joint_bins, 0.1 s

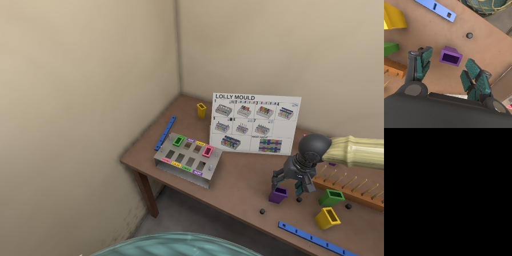R joints 110 47 51 126 86 63 -109, 575 -178 129, 1 0 -100, -9 100 0, 74. Torso joints 729. Base. Camera 126 29 780, 66 26 -71, 37 -93 0

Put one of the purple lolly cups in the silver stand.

126 127 127 128 126 126 130 158 128 128 128 128
